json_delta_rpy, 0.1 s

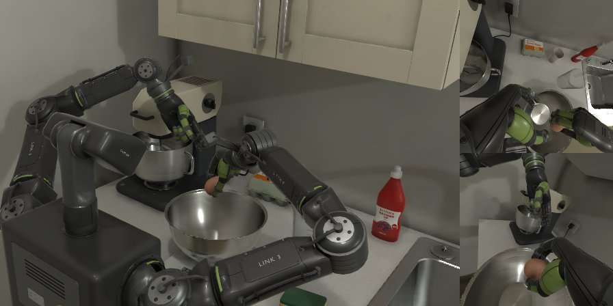R 403 -29 211, -10 33 -94, 69 71 18, 36, tips 15 19 125, 24 71 125, 6 71 125, -10 43 56, -22 42 51. L 451 74 290, -33 -78 -53, -75 -13 64, 58, tips 15 -10 125, 24 -83 125, 6 -83 126, -10 -40 66, -21 -39 60. Camera -512 -713 776, 76 53 -38, 59 -81 5

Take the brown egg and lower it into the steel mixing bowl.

{"right": {"position": {"x": -0.8, "y": -0.1, "z": -15.3}, "rotation": {"roll": -2.8, "pitch": 1.4, "yaw": -0.2}, "grip": 0.22}, "left": {"position": {"x": 0.3, "y": -0.3, "z": -0.1}}}
